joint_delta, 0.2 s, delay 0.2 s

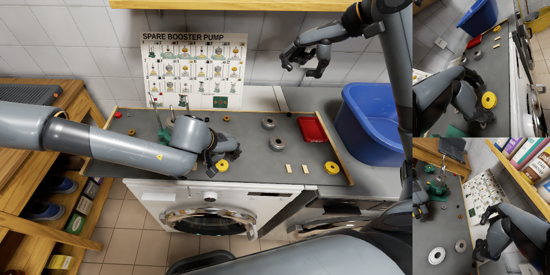R joints 20 62 19 118 84 -99 -4, 504 -357 276, -1 0 -100, 81 58 0, 20, tips 17 21 108, 26 71 109, 6 44 74, -13 40 66. L joints 88 39 -100 124 43 -40 56, 403 -131 56, 4 2 -100, -36 93 0, 67, tips 17 -5 124, 27 -88 125, 6 -88 125, -13 -40 67. Torso joints 648. Base. Head -12 52. Camera 124 -16 546, 61 -13 -78, -21 -98 0

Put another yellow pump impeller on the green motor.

R500500499500500500500499t500500500i500500500m500500500r500500499 L488496497493485502501501t500501500i500500500m500500500r500500500 B500500500
